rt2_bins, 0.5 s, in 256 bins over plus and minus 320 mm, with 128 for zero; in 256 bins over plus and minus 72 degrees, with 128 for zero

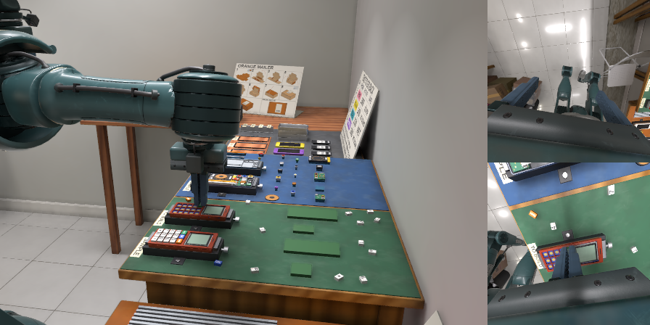R 332 -358 44, 0 0 -100, 34 -94 0, 3. L 313 162 269, 0 0 -100, 0 -100 0, 110. Base. Camera -349 -828 428, 83 44 -34, 47 -88 0

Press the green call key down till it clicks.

0 128 127 124 128 128 127 239 128 128 128 128 128 128 0 128 128 128
